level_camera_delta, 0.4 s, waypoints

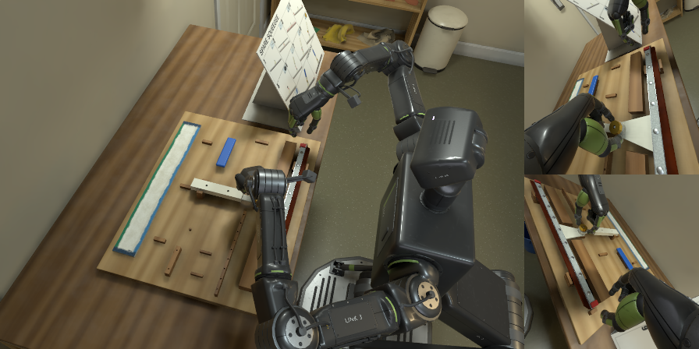R 146 860 817, 0 100 -1, -95 0 -31, 18, tips 15 24 124, 16 70 125, 6 43 74, -10 40 66, -21 39 60. L 22 884 603, -1 100 -2, 27 -1 -96, 15, tips 16 -25 124, 15 -69 125, 7 -43 69, -10 -40 60, -22 -40 54. Base. Camera 945, 3 79 61, 100 -4 0

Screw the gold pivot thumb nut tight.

R500500500500500500499t500500500i500500500m500499500r500500499l500500499 L501500499500406500501t500500500i500500500m499499504r500500504l500500503 B500500500
